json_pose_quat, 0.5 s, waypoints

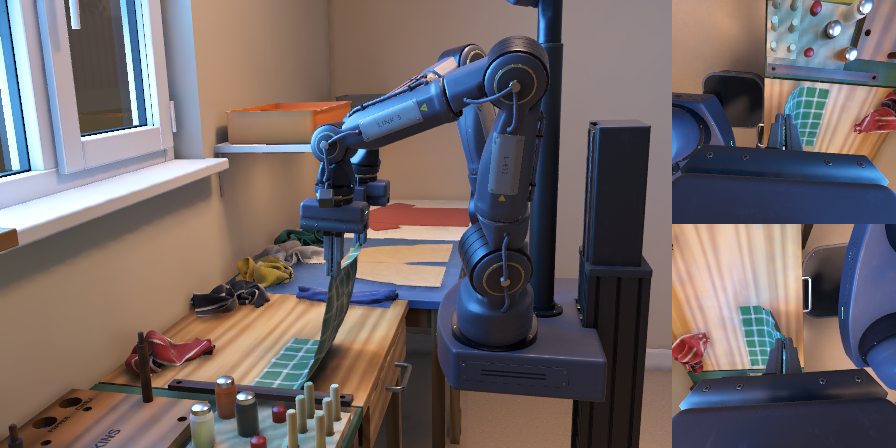R 336 51 1010, 5 0 -100, -100 0 -5, 3. L 337 271 1009, 6 1 -100, 100 0 6, 2. Base. Camera 41 1355 1353, 25 -94 -23, -97 -25 -4
{"right": {"position": [0.336, 0.051, 1.010], "rotation": [0.018, -0.706, 0.707, -0.020], "gripper": 0.003}, "left": {"position": [0.337, 0.271, 1.009], "rotation": [0.019, 0.707, 0.706, 0.022], "gripper": 0.002}, "base": [0.000, 0.000, 0.000]}

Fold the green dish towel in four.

{"right": {"position": [0.332, 0.051, 1.008], "rotation": [0.018, -0.706, 0.707, -0.015], "gripper": 0.005}, "left": {"position": [0.333, 0.271, 1.007], "rotation": [0.016, 0.708, 0.706, 0.017], "gripper": 0.005}}
